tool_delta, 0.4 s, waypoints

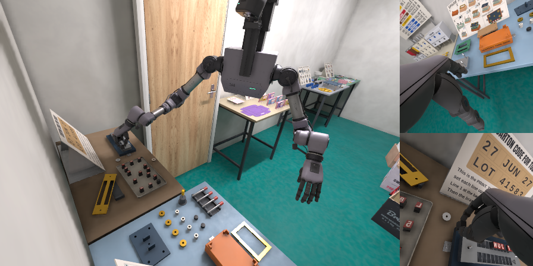R -424 699 972, 0 100 0, -91 0 -41, 3, tips 15 34 124, 22 60 125, 5 45 63, -12 42 56, -28 40 51. L 484 596 587, 0 100 0, 38 0 92, 96, tips 15 12 123, 26 -105 124, 5 -106 125, -16 -106 122, -40 -102 103. Base. Camera 795, 4 51 86, 100 -8 0

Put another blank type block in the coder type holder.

R406509504500500502497t502509498i499491497m500500500r500500500l500500500 L500500500500500500500 B500500500
